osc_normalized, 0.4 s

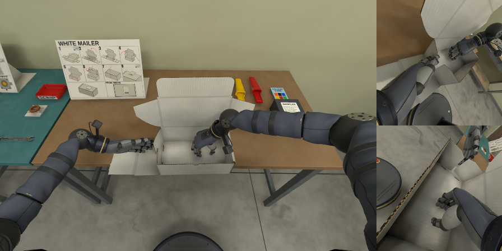R 488 -73 822, 0 -18 -98, 2 98 -18, 33, tips 16 23 125, 21 70 126, 4 72 126, -12 71 122, -28 73 109. L 421 174 885, -60 -72 -36, -79 46 40, 31, tips 55 -104 75, 27 -146 94, 5 -153 102, -18 -145 97, -40 -123 85. Base. Head 0 52. Camera 121 0 1481, 62 0 -79, 0 -100 0

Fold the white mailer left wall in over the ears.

[0.000, 0.000, 0.000, 0.000, 0.000, 0.000, 0.06, 0.000, 0.000, 0.000, -0.005, -0.007, -0.001, 0.005, -0.005, -0.006, 0.000, 0.000, 0.000, 0.000, 0.000, 0.000, 0.032, -0.352, -0.001, -0.002, -0.002, 0.034, 0.38, 0.000, 0.000, 0.000, 0.000, 0.000, 0.000, 0.000, 0.000, 0.000, 0.000, 0.000, 0.000, 0.000, 0.000, 0.000, 0.000, 0.000, 0.000, 0.000, 0.000]
